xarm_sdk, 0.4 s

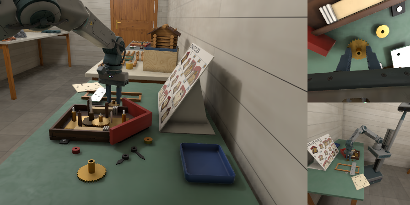R 659 199 856, 0 1 -100, -76 65 0, 31. Base. Camera 414 -680 1186, 41 84 -35, 91 -42 5
arm.set_servo_cartesian([659.3, 199.0, 855.8, 179.8, 0.3, -130.7])
arm.set_gripper_position(236)
base.move(0.0, 0.0, 0.0)

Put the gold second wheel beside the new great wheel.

arm.set_servo_cartesian([654.1, 189.1, 894.6, 179.8, 0.3, -131.7])
